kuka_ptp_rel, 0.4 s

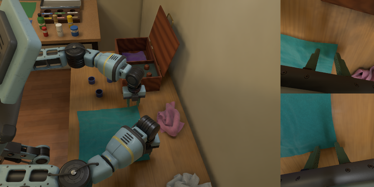R joints 123 16 -90 52 -91 90 -54, 674 -158 45, 0 -1 -100, 100 0 0, 40. L joints 125 11 -95 48 94 -87 -54, 674 124 45, 0 0 -100, 100 -2 0, 40. Torso joints 307. Base. Camera 507 -596 959, 18 64 -74, 98 -19 7

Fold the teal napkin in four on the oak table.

R: PTP_REL {A1 -2.50, A2 -0.01, A3 -0.65, A4 -0.04, A5 -1.00, A6 -2.45, A7 0.04}
L: PTP_REL {A1 -1.93, A2 -0.39, A3 -2.18, A4 -0.62, A5 0.41, A6 3.03, A7 -0.28}
SET_torso({t1 2.2})
